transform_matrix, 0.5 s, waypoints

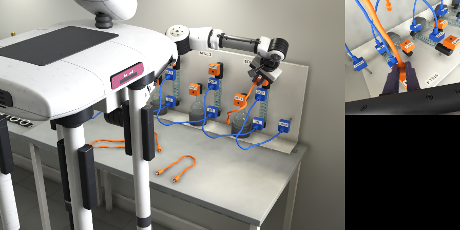R 753 -278 346, 45 44 -78, 1 87 49, 14. Base. Camera -819 -816 999, 77 46 -44, 51 -86 1
matrix: -0.892 0.012 0.452 0.753 0.233 0.869 0.437 -0.278 -0.388 0.495 -0.778 0.346; gripper: 0.014
base: 0.000 0.000 0.000

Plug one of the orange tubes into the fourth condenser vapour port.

matrix: -0.890 0.014 0.456 0.790 0.236 0.869 0.435 -0.278 -0.390 0.495 -0.777 0.317; gripper: 0.000
